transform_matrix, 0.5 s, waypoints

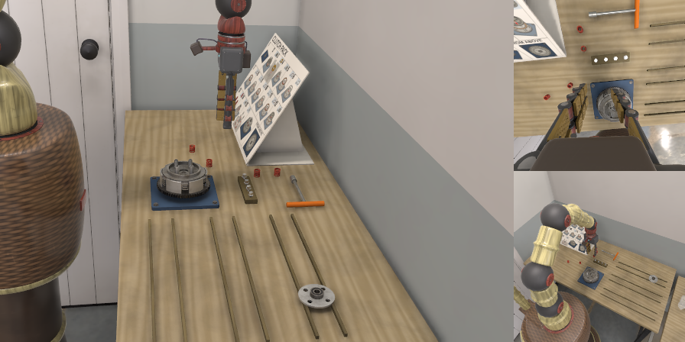R 534 120 1007, -2 -1 -100, 5 -100 1, 46. Base. Camera 469 -1273 1544, 10 89 -44, 100 -8 6
matrix: 0.999 0.046 -0.019 0.534 0.046 -0.999 -0.011 0.120 -0.019 0.010 -1.000 1.007; gripper: 0.046
base: 0.000 0.000 0.000

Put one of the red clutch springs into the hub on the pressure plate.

matrix: 0.999 0.047 -0.005 0.619 0.047 -0.999 -0.003 0.166 -0.005 0.002 -1.000 0.884; gripper: 0.030
